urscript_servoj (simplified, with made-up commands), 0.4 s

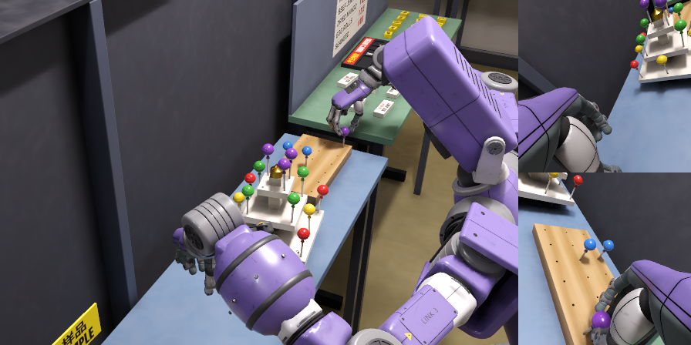R joints 108 82 -68 83 112 -67 -44, 513 -450 88, 0 0 -100, 77 64 0, 19, tips 15 31 124, 24 65 125, 6 64 125, -10 40 64. L joints 144 81 -85 98 110 -78 -20, 489 360 216, 0 0 -100, -77 64 0, 42, tips 15 -18 124, 24 -75 126, 6 -75 126, -10 -41 66. Torso joints 299. Camera 50 1063 980, 36 -75 -55, -90 -44 2
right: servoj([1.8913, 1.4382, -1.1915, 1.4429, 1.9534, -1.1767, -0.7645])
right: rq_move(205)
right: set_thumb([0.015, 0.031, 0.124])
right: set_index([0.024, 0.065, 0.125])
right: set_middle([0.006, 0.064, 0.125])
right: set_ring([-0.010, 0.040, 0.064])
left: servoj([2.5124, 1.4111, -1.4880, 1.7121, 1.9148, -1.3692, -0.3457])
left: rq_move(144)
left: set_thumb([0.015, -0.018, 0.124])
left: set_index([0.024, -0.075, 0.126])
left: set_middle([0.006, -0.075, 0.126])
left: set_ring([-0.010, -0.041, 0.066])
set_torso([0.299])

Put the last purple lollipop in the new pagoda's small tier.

right: servoj([1.9043, 1.4372, -1.1810, 1.4448, 1.9470, -1.1970, -0.7517])
right: rq_move(245)
right: set_thumb([0.016, 0.039, 0.122])
right: set_index([0.024, 0.059, 0.124])
right: set_middle([0.006, 0.059, 0.124])
right: set_ring([-0.010, 0.040, 0.059])
left: rq_move(143)
left: set_index([0.024, -0.076, 0.126])
left: set_ring([-0.010, -0.041, 0.065])
